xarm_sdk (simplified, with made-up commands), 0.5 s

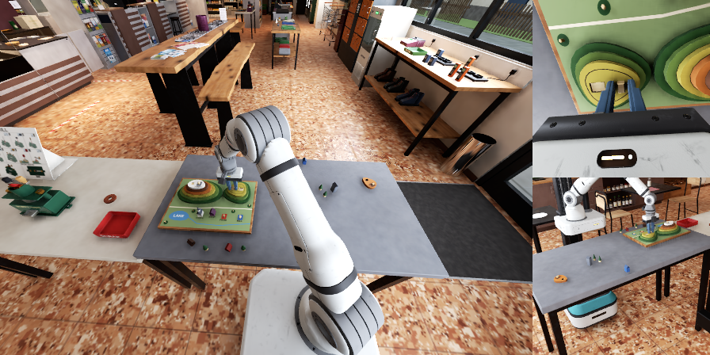R 533 368 67, 0 0 -100, -2 100 0, 20. Base. Camera 2 157 746, 67 6 -74, 9 -100 0
arm.set_servo_cartesian([533.0, 367.6, 67.1, 179.8, 0.2, -178.6])
arm.set_gripper_position(153)
base.move(0.0, 0.0, 0.0)

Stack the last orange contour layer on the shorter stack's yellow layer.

arm.set_servo_cartesian([542.0, 315.7, 101.7, 179.8, 0.2, -195.9])
arm.set_gripper_position(184)
base.move(0.2, 0.0, 0.0)
